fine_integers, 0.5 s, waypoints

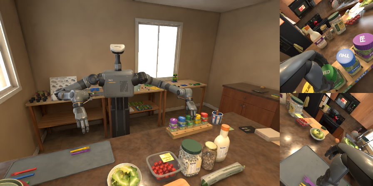R 521 -216 204, 1 1 -100, 94 35 1, 70, tips 17 3 124, 27 90 125, 6 90 125, -13 40 67. L 325 614 129, 0 0 -100, -99 -14 0, 49, tips 17 -13 123, 26 -78 124, 6 -79 124, -13 -40 61. Base. Camera 1322 38 701, -94 12 -32, 13 99 1
52053,-21637,20381,-17887,-25826,-193,7004,1721,338,12369,2747,8953,12461,560,9031,12455,-1311,4027,6653,32502,61444,12913,23689,-20575,-21,4939,1688,-1281,12344,2643,-7849,12449,560,-7890,12445,-1320,-4002,6118,0,0,0

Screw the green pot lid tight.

52050,-21604,20385,-17888,-25826,-186,7033,1735,347,12372,2761,8940,12459,560,9051,12457,-1321,4026,6664,32435,61424,12799,10971,-29457,106,3465,1847,-3455,11966,2545,-6680,12263,560,-6723,12165,-1321,-4054,5822,-1,0,1
